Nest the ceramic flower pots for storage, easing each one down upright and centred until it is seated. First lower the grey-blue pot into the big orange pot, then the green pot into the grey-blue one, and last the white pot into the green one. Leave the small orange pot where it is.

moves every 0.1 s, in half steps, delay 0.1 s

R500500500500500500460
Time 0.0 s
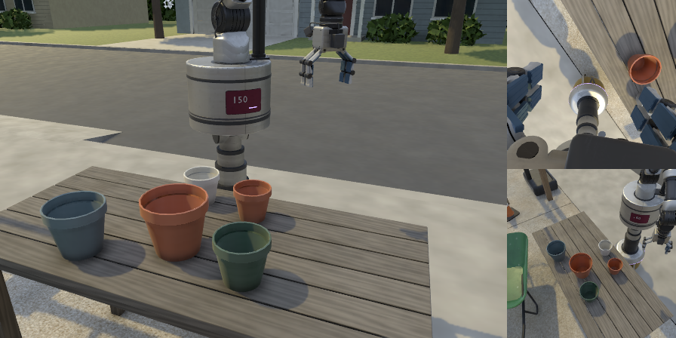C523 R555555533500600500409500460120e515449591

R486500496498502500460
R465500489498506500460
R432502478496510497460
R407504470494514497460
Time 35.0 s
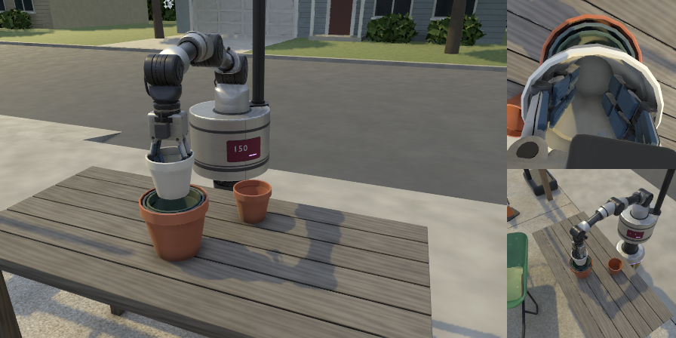C523 R450601476500600497402500518059e465535559

R500504500500500500540
R500522500500500500540
R500544502500500500540
R500566502500500500540
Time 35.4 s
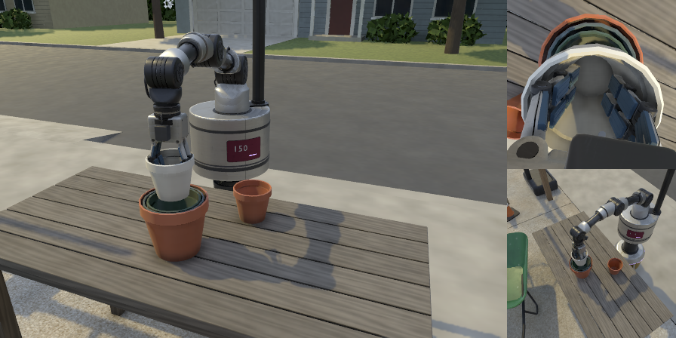C523 R450606476500600497402500518059e465536559

R502578502498500500540
R502584500498500500540
R500580500500500500540
R500566500500500502540
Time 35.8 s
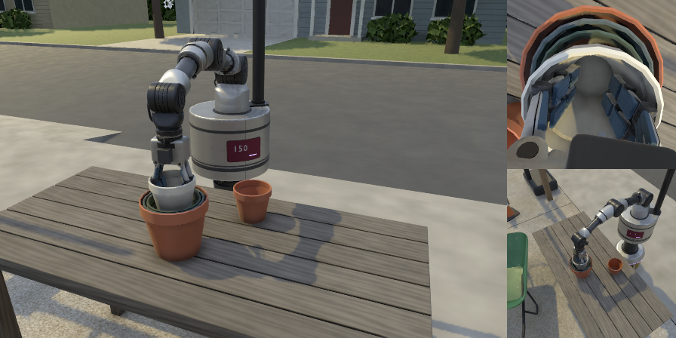C523 R450620476500600497402500518059e464538558

R500552500500500502540
R502538500500500500540
R500530502500500500540
R498520500500500500540
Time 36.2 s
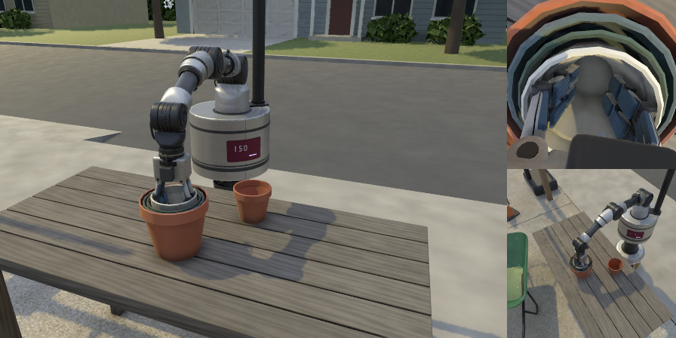C523 R450630476499600497402500518059e464544556

R500514502500500500540
R500512500500500500540
R500508500498500500540
R500502500498500500540
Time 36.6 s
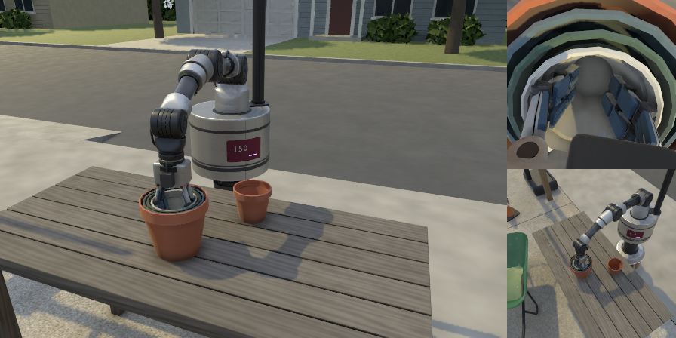C523 R450633476499600497402500518059e464546556

R500502500500500500540
R500504500500500500540
R500502500500500500540
R500502500500500500540
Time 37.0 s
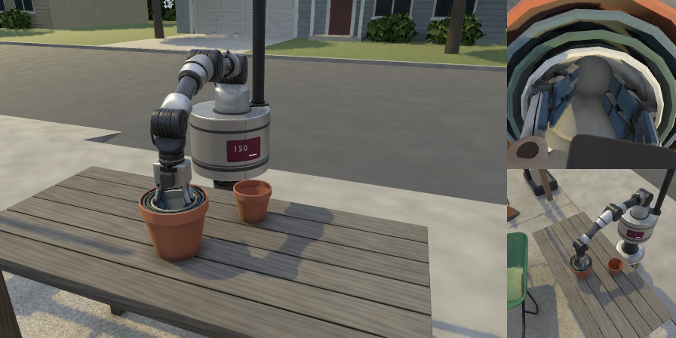C523 R450633476499600497402500518059e464546556

R500502500500500500540
R500502500498500500540
R500502500498500500540
R500502500500500500540
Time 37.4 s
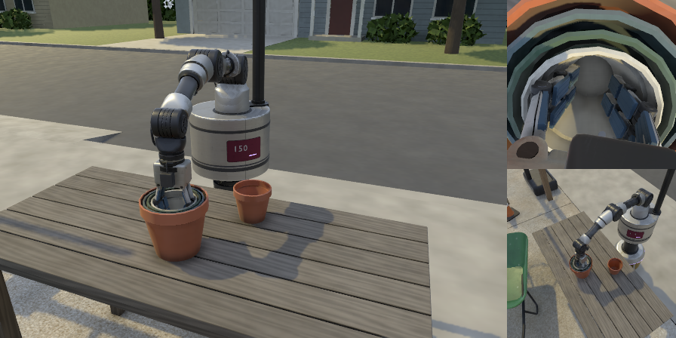C523 R450633476499600497402500518059e464546556

R500502500500500500540
R500502500498500500540
R500502500498500500540
R500502500500500500540
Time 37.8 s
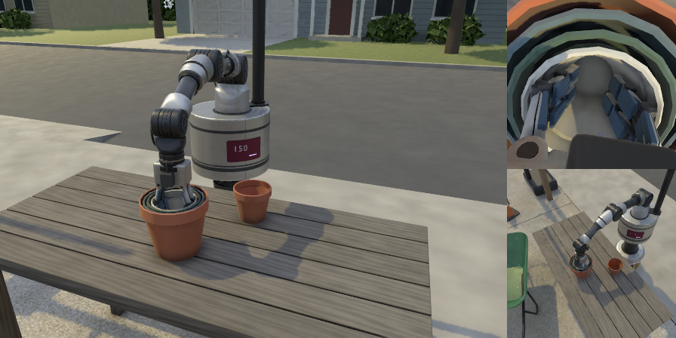C523 R450633476499600497402500518059e464546556

R500502500500500500540
R500502500498500500540
R500502500498500500540
R500502500498500500540
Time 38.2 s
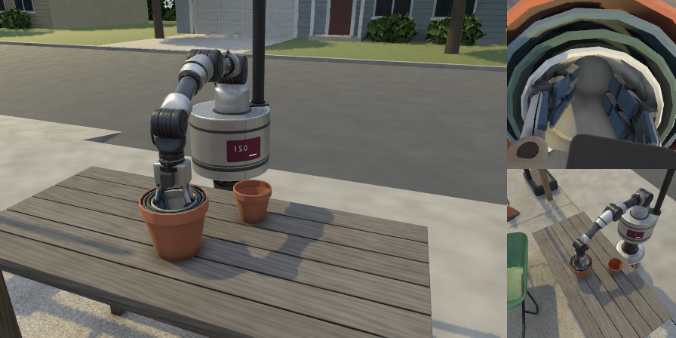C523 R450633476499600497402500517059e464546556

R500502500500500500540
R500502500498500500540
R500502498498500500540
R500502498498500500540
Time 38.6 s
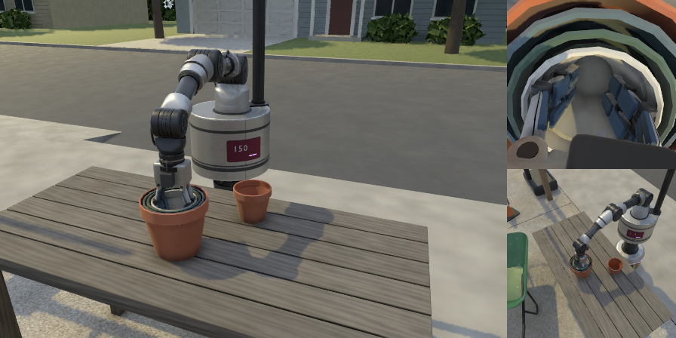C523 R450633476499600497402500517059e464546556

R500502498500500500490
R500500498498500500490
R500498498498500500490
R500494500498502500490
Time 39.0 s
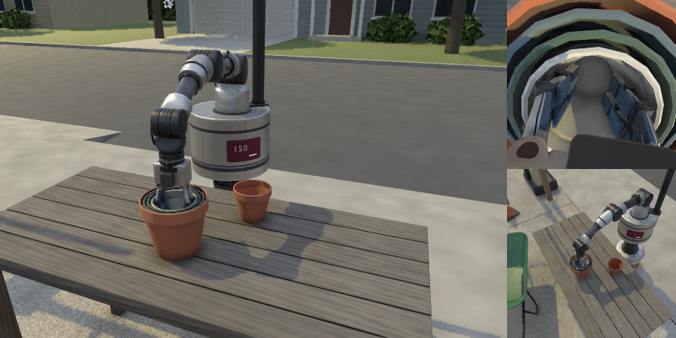C523 R450633477499600497401500517052e464546556

R498482500500502500490
R500466500500500500490
R500444500500500500492
R500420500
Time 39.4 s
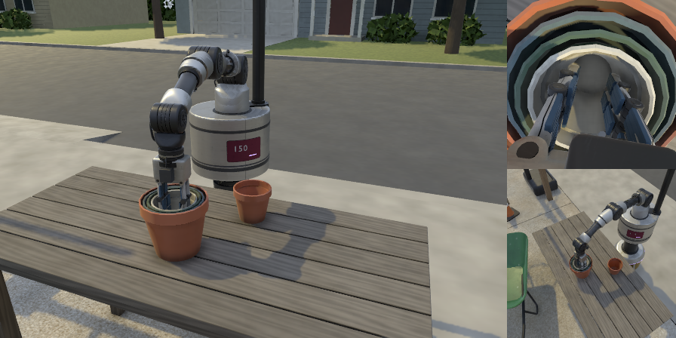C523 R450627476499600497402500518036e464542557

R500402500500500500500
R500392502
R503390510500500500540
R505392521500500500540
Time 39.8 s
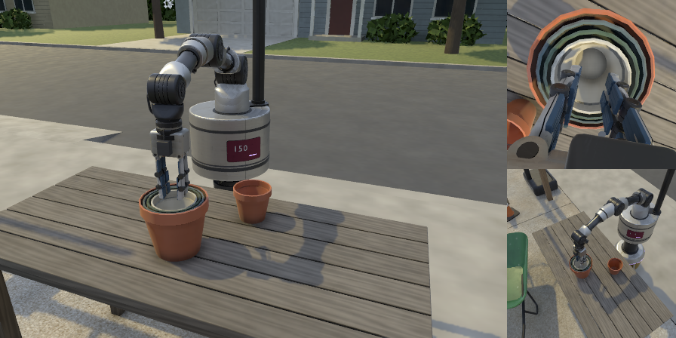C523 R450607477499600496402500518036e465532560

R506398529502500500540
R507406533502500500540
R506424531502500500540
R504444525500500500540
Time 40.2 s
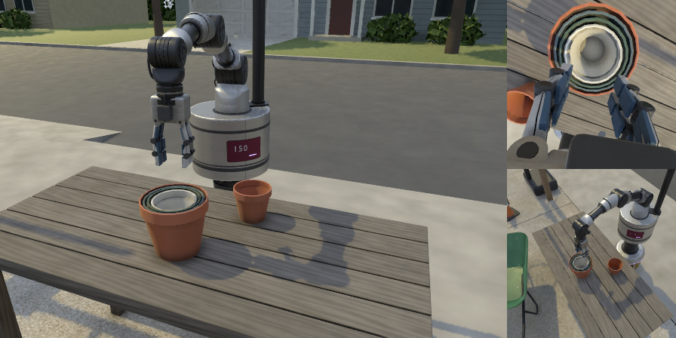C523 R451589483499600496402500518067e466518566

R502464516500500498540
R501484508500500498540
R500496502502500500535
hold
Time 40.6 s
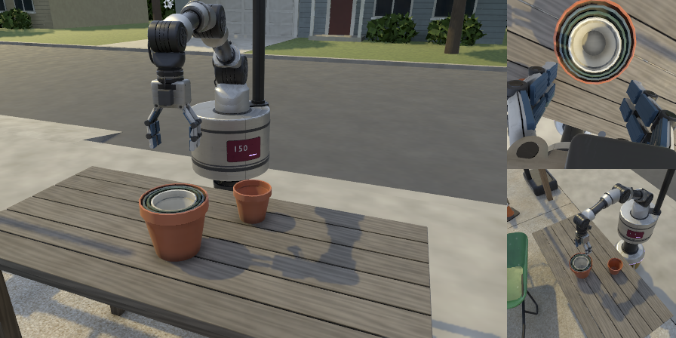C523 R451584485499600496402500518102e466515568

hold
hold
hold
hold
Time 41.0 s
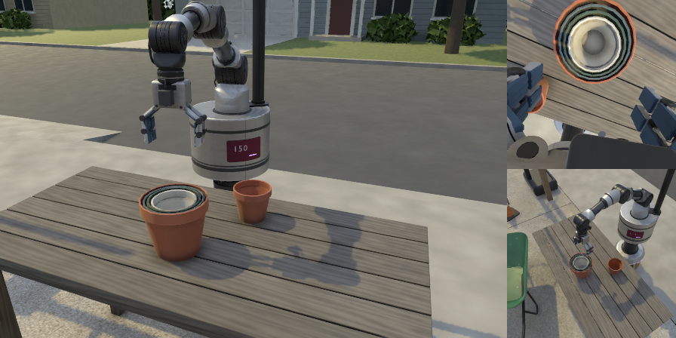C523 R451584485499600497402500518120e466515568

hold
hold
hold
hold
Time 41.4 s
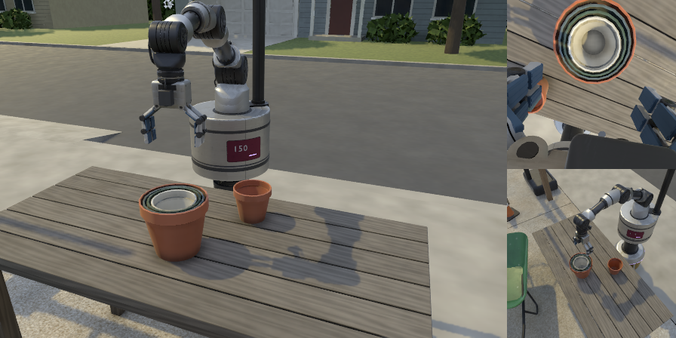C523 R451584485499600497402500518120e466515568

hold
hold
hold
hold
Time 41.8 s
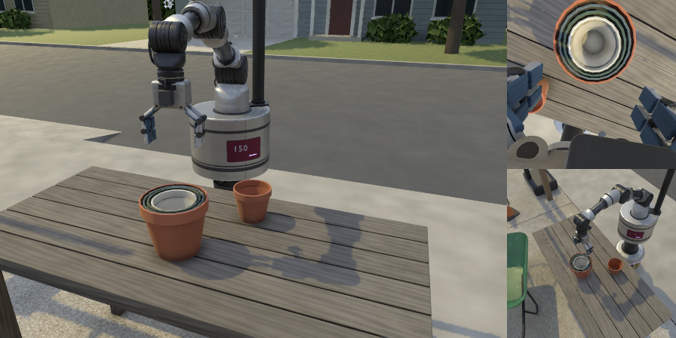C523 R451584485499600497402500518120e466515568

done
